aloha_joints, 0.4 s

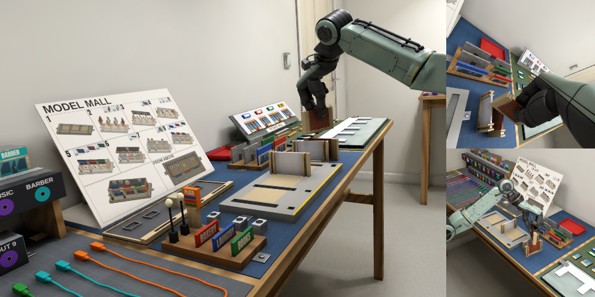R joints 32 11 110 -26 -88 11, 485 -358 149, -20 -18 -96, 58 -82 3, 0, tips 19 46 149, 31 65 151, 8 66 149, -13 52 67. Torso joints 756. Base. Camera 523 670 281, 24 -95 -21, -97 -23 -10
[0.560, 0.197, 1.919, -0.451, -1.532, 0.189, 0.00, 0.019, 0.046, 0.149, 0.031, 0.065, 0.151, 0.008, 0.066, 0.149, -0.013, 0.052, 0.067, 0.756, 0.000, 0.000, 0.000]

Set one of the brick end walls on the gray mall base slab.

[0.652, 0.125, 2.014, -0.092, -1.418, -0.279, 0.00, 0.021, 0.060, 0.144, 0.029, 0.057, 0.148, 0.007, 0.061, 0.147, -0.013, 0.051, 0.068, 0.756, 0.000, 0.000, 0.000]
